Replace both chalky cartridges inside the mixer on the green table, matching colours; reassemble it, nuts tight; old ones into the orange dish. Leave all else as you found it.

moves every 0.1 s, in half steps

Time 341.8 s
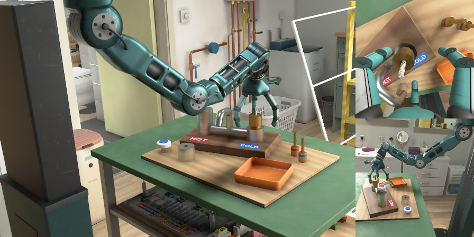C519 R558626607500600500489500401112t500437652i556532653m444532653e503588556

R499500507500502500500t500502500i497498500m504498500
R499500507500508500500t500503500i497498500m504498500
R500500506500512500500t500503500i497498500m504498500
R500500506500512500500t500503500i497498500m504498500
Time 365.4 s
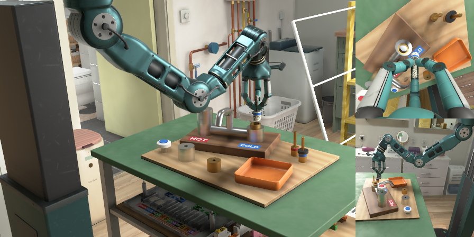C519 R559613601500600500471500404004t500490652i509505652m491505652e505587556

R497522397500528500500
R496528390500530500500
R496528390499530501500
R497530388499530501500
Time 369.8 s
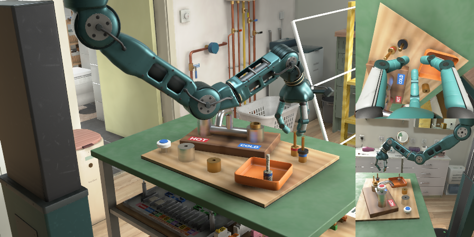C519 R585624575499600500427499432030t500477653i520512653m480512653e512585543

R543512539
R527516524
R513518513
R504512504
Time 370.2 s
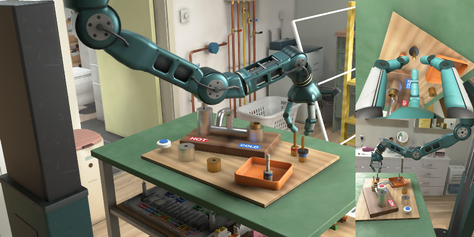C519 R591627581499600500427499432030t500477653i520512653m480512653e517578546

hold
hold
hold
hold
R500502500
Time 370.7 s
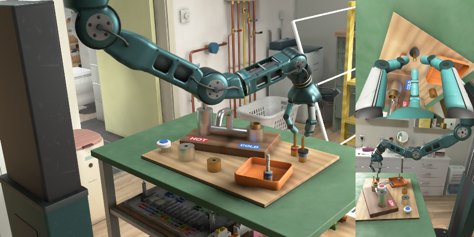C519 R591627581500600500427500432030t500477653i520512653m480512653e517578546

hold
hold
hold
R500514500t500503499i498499499m503498499
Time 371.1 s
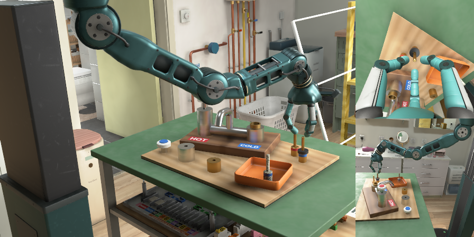C519 R591628581500600500427500432030t500477653i520512653m480512653e517578546

R497530500t500508497i492495496m508495496
R496546499t500503499i497498499m503498499
R499550499t500506498i493496497m507496497
R500546500t500497501i503502502m497502502
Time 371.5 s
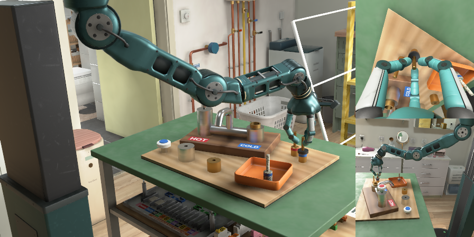C519 R591636581500600500427500432017t500483651i515508650m485508650e516579546

R500534500i503502502m497502502
R500518500
R500506500
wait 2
Rt500504500i496498500m504498500
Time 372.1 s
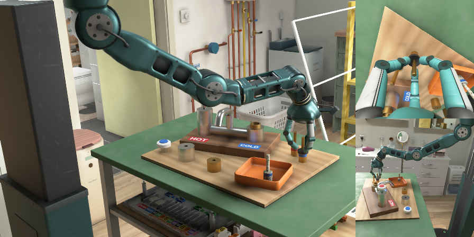C519 R591641581500600500427500432024t500480652i517510652m483510652e516579546

hold
Rt500504500i496498500m504498500
Rt500504500i496498500m504497500
Rt500504500i496498500m504498500
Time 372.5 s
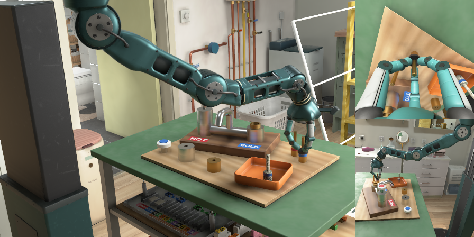C519 R591641581500600500427500432014t500485652i513508652m487508653e516579546

Rt500504500i496498500m504497500
Rt500504500i496498500m505497500
Rt500500501i496497500m505497500
Rt500501500i498499499m502499499
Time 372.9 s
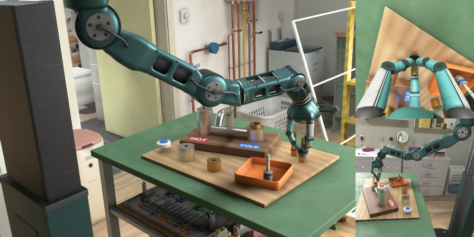C519 R591640581500600500427500432007t500487653i510506653m491505654e516579546

Rt500505497i494497496m506497496
Rt500508495i490494493m509494493
Rt500509495i489493493m511494493
Rt500508496i490494494
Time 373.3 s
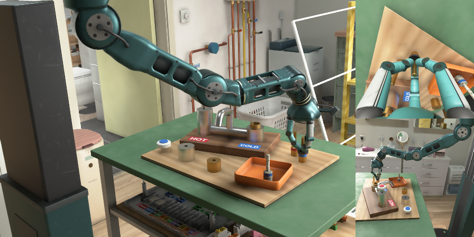C519 R591641581500600500427500432005t500489652i509505652m492505652e516579546

hold
Ri490494494
hold
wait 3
R500498500
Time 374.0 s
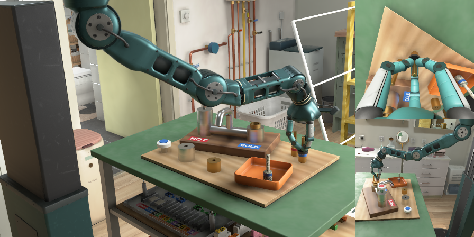C519 R591641581500600500427500432005t500489652i509505652m492505652e516579546

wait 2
R500498500
hold
R500496500
R500482500
R500462500
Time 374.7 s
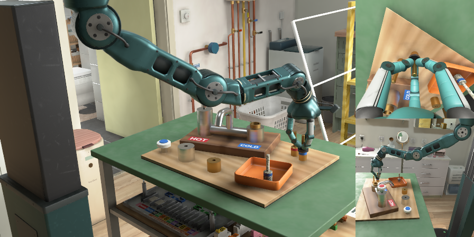C519 R591638581500600500427500432005t500489652i509505652m492505652e516579546

R500442500
R496424501
R490410510500488500500
R478404523500474500500
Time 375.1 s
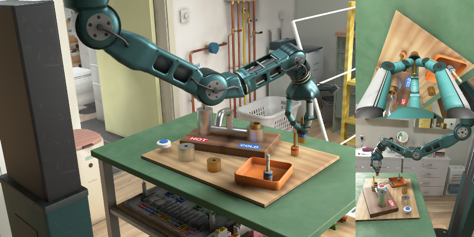C519 R590622582500600500431501428005t500489652i509505652m492505652e516579546

R457422544500464500500
R437450564499462501500
R425476577499460501500
R422488583499460501500
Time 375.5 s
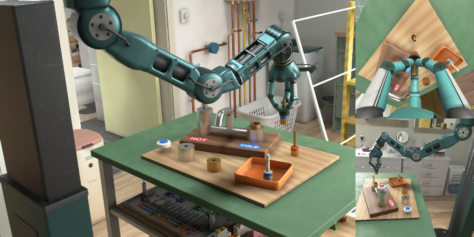C519 R576612596501600500454500411005t500489652i509505652m492505652e514579552

R423494581499462501500i490493494m510494494
R429498573501464501500i491493494
R440502561501470501500i491493494
R452506549501478501500i491493494
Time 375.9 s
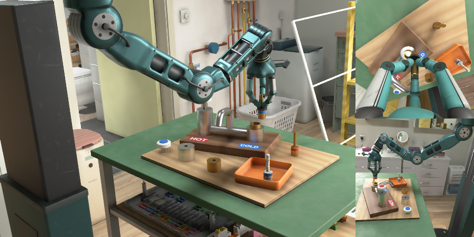C519 R562612610500600500476500403005t500489652i509505652m492505652e508581559

R468512533500488500500i491493494m509493494
R483516517500496500500i491493494m509493494
R494512506i491493494m509493494
Ri491493494m509493494
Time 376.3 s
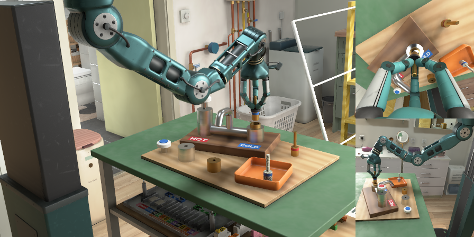C519 R559615614500600500479500402005t500489652i509505652m492505652e505582561

Ri491493494m509493494
R500498500i491493494m509493494
Ri491493494m509493494
R500502500i491493494m509493494
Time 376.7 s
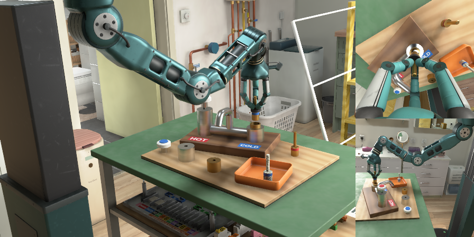C519 R559615614500600500479500402004t500489652i509505652m492505652e505582561

R501508499i491493494m509493494
R500510497i491493494m509493494
R500510497i491492494m509493494
R500508500i491492494m509493494
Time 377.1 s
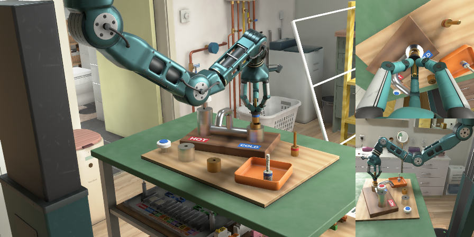C519 R559617613500600500479500402004t500489652i509505652m492505652e505583561

R500508500i491492494m509493494
R500510500i491492494m509493494
R499512499i491492494m509493494
R499514499i491492494m509493494
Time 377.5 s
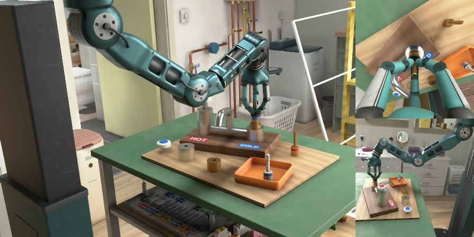C519 R559619613500600500479500402004t500489652i509505652m492505652e505584560

R500516500i491492494m509493494
Ri491492494m509493494
Ri491492494m509493494
Ri491492494m509493494
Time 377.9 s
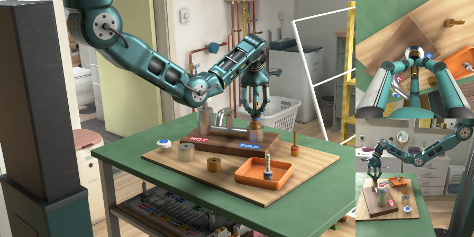C519 R559620614501600500479500402004t500489652i509505652m492505652e504584560

Ri491492494m509493494
R499508499i491492494m509493494
R499516499i491492494m509493494
R499524499i492492495m509493495
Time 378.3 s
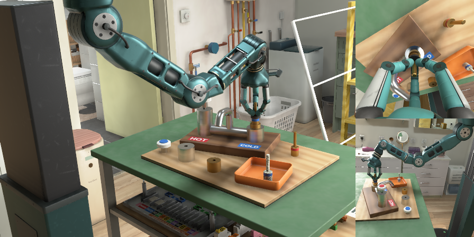C519 R559621613501600500479500402004t500489652i509505652m492505652e504585560

R500528500i492492495m509493495
R500528500i492492495m509493495
R500522500i491492494m509493494
Ri492492495m509493495
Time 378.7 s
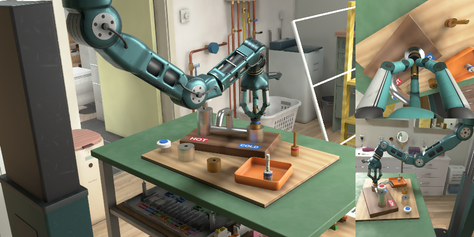C519 R559623613501600501479501402004t500489651i509505652m492505651e504585560

Ri492492495m508493495
Ri492492495m508493495
R500520500i492492495m508493495
R500526500i492492495m508493495
R500532500i492492494m508493495
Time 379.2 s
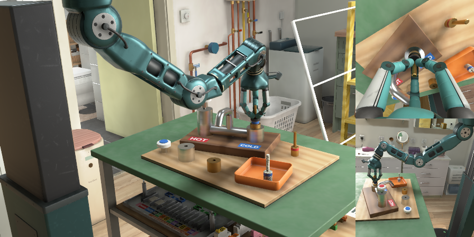C519 R559623613501600501479501402004t500489651i509505651m492505651e504585560

R500538500m510494495
R500546500
R500552500
R500558500
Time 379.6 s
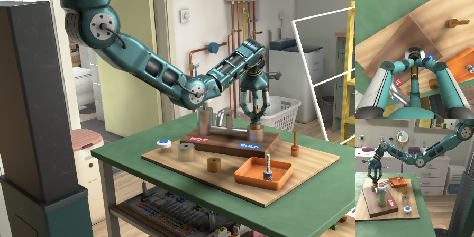C519 R559623614502600502479503402004t500489651i509505651m492505651e503585560

hold
hold
R500548500t500505498i492496497m508496497
R500538500t500502499i497498499m503498499
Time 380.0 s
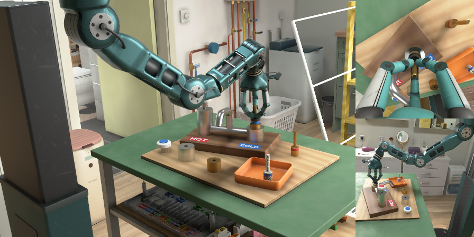C519 R559623614502600502479503402004t500489651i509505651m492505650e503585560

R500528500t500499500i501500500m499500500
R500518500i501501500
R500506500t500498500i502501500m498501500
R500498500t500497501i502501501m498501501
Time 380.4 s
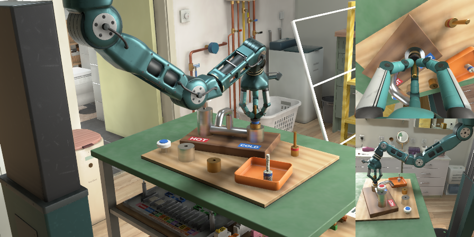C519 R559623614501600500479501402007t500488650i511506650m490506650e504586560

R500496500t500493501i506503501m494504501
Rt500485501i512507501m486508501
Rt500482501i515509501m484509501
Rt500482501i517510501m483510501
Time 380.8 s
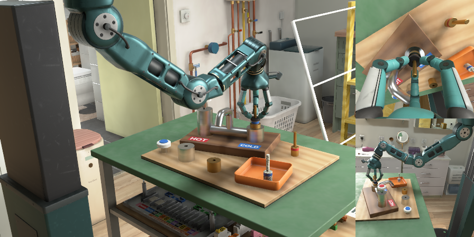C519 R559623614500600500479500402034t500473652i521512651m479512651e504585560

Rt500488501m488507501
hold
Ri503502500
hold
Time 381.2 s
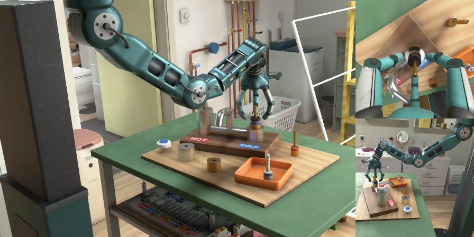C519 R559623614500600500479500402059t500462653i532519652m467519652e504585560

R500486500
R499470499
R497450497
R493438493500502500500
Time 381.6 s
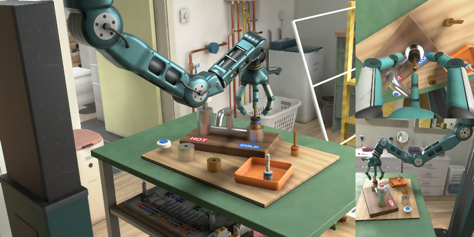C519 R559619613500600500479500402060t500462653i533519652m467519652e505584561

R477434478500504500500
R457440458499506501500
R437462438499506501500
R428488427499506501500
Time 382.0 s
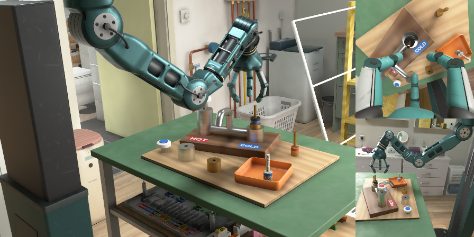C519 R553605607501600500476500403060t500462653i533519652m467519652e503587558

R423516424499506501500
R426532427499506501500
R430548431499506501500
R433560434499506501500
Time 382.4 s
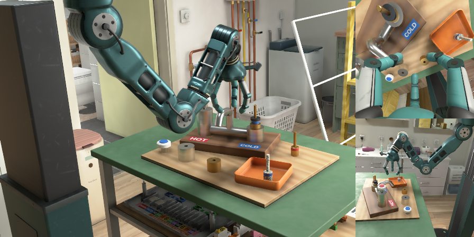C519 R535610590501600500471501404060t500462653i533519652m467519652e491600549

R437568438500506503500
R443572444500506503500
R453576454499506501500
R461578462499506501500
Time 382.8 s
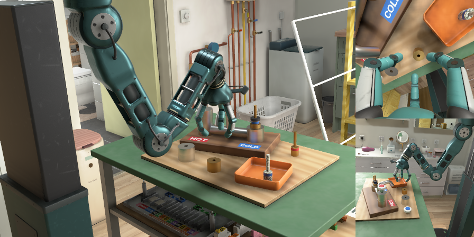C519 R524623580500600501468501405060t500462653i533519652m467519652e475611536

R476572476
R487562487500504500500
R494548494
R499532499
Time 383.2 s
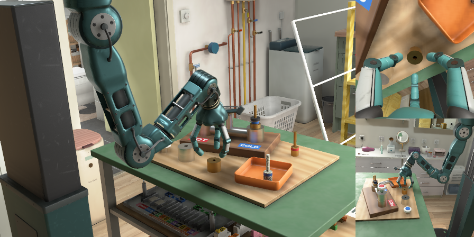C519 R520638575500600500464500407060t500462653i533519652m467519652e464614530

R500516500
hold
hold
R500516500
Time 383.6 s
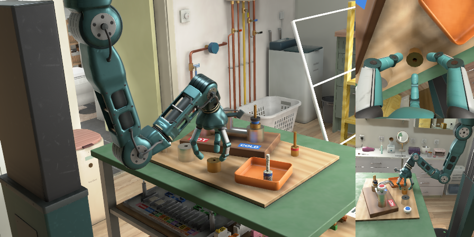C519 R520640575500600500464500407060t500462653i533519652m467519652e463614530

R501532501
R500538500
R500532500
R501520499
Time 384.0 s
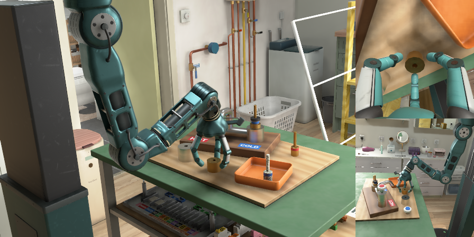C519 R520647575500600500464500407060t500462653i533519652m467519652e461615528

hold
R500500500
hold
Rt500503500i498499500m502499500
Rt500505500i496498500m504498500
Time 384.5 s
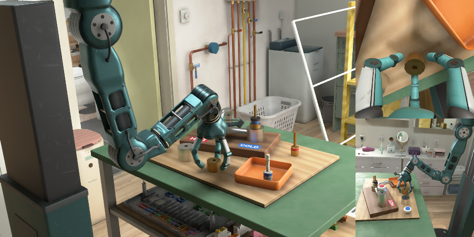C519 R520648575500600500464500407058t500463653i533519652m468519652e460615528

Rt500505500m504498500
Rt500505500i496498500m504498500
Rt500505500i496498500m504498500
Rt500505500i496498500m504498500
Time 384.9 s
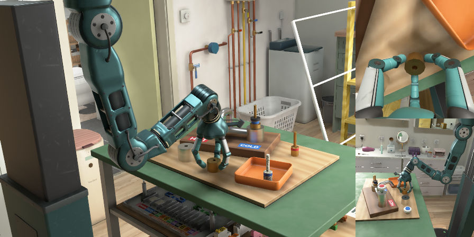C519 R520648575500600500464500407046t500470653i528516652m472516652e460615528

Rt500505500i496498500m504498500
Rt500500499i496498500m504498500
Rt500499500i501500500m501499500
Rt500506498i494497498m506497498
Rt500512496i488493495m512493495
Rt500515495i483490493m517490493
Rm516491493
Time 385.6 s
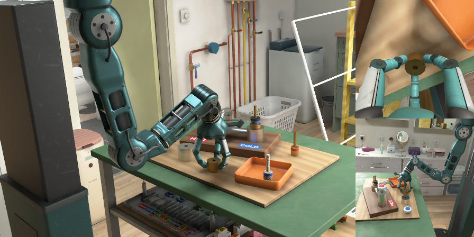C519 R520648575500600500464500407039t500473652i525515652m476514652e460615528

hold
hold
R506484503
R514468505500496500500
R531452511500486500500
